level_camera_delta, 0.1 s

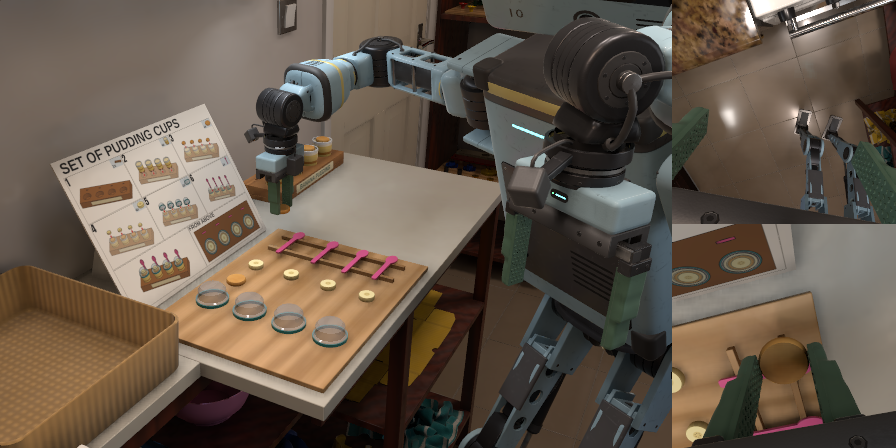R -100 613 1381, 0 100 1, 48 -1 88, 36. L 209 336 557, 0 100 0, -51 0 86, 110. Base. Camera 1560, 1 43 90, 100 -2 0

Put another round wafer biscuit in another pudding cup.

R500495553500500500495 L500500500 B500500500
